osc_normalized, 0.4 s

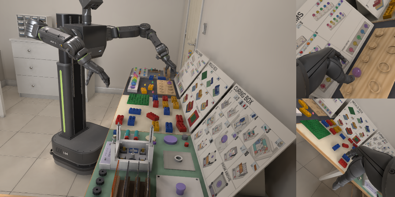R 519 -485 167, 0 0 -100, 87 49 0, 81, tips 13 -10 103, 18 89 104, 3 90 105, -11 90 102, -24 88 86. L 636 226 77, 0 0 -100, -100 -2 0, 30, tips 13 -10 104, 12 -69 105, 5 -37 62, -8 -34 55, -18 -33 50. Base. Camera 1171 -1316 515, -39 85 -36, 90 44 8

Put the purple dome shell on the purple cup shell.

[0.000, 0.000, 0.000, 0.000, 0.000, 0.000, -1.00, 0.000, 0.000, 0.000, 0.000, 0.000, 0.000, 0.000, 0.000, 0.000, 0.000, 0.000, 0.000, 0.000, 0.000, 0.000, 0.002, 0.002, -0.197, 0.000, -0.010, 0.000, 0.26, 0.000, 0.000, 0.000, 0.000, 0.000, 0.000, 0.000, 0.000, 0.000, 0.000, 0.000, 0.000, 0.000, 0.000, 0.000, 0.000, 0.000, 0.000]
